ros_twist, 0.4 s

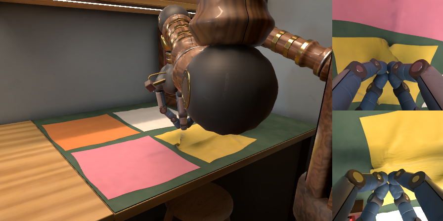R 434 -115 74, -3 17 -99, 57 81 12, 7, tips 0 -12 179, 12 1 180, 1 14 180, -11 2 179. L 404 76 74, 3 -17 -99, 46 88 -14, 4, tips 0 12 179, 12 -1 180, -1 -12 180, -13 0 180. Base. Camera -223 471 324, 85 -46 -28, -47 -88 3

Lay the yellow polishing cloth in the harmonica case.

right_twist: {linear: {x: 0.000, y: 0.004, z: -0.004}, angular: {x: 0.00, y: 0.00, z: 0.00}}
right_gripper: {position: 0.020}
right_thumb: {thumb_x: 0.000, thumb_y: -0.012, thumb_z: -0.001}
right_index: {index_x: 0.015, index_y: -0.001, index_z: 0.001}
right_middle: {middle_x: 0.000, middle_y: 0.014, middle_z: 0.000}
right_ring: {ring_x: -0.014, ring_y: -0.003, ring_z: -0.001}
left_twist: {linear: {x: -0.001, y: -0.003, z: -0.006}, angular: {x: -0.03, y: 0.10, z: 0.63}}
left_gripper: {position: 0.020}
left_thumb: {thumb_x: 0.000, thumb_y: 0.016, thumb_z: 0.001}
left_index: {index_x: 0.017, index_y: 0.001, index_z: 0.001}
left_middle: {middle_x: 0.000, middle_y: -0.015, middle_z: 0.002}
left_ring: {ring_x: -0.016, ring_y: -0.001, ring_z: 0.002}
cmd_vel: {linear: {x: 0.000, y: 0.000}, angular: {z: 0.000}}
